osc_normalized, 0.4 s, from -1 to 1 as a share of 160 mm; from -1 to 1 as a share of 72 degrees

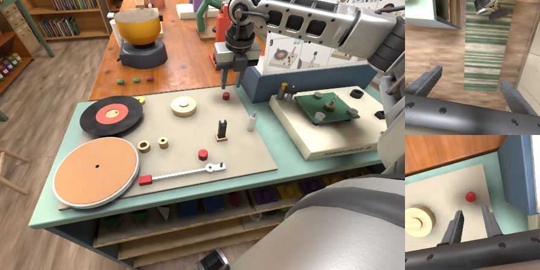R 478 -374 81, 15 -6 -99, -37 -93 0, 35. L 290 350 211, 0 0 -100, -87 50 0, 110. Base. Head -32 48. Camera 107 -42 392, 57 -36 -74, -53 -85 0

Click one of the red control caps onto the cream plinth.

[0.119, -0.030, -0.108, 0.000, 0.000, 0.004, 0.37, 0.000, 0.000, 0.000, 0.000, 0.000, 0.000, -1.00, 0.000, 0.000, 0.000, 0.000, 0.000]
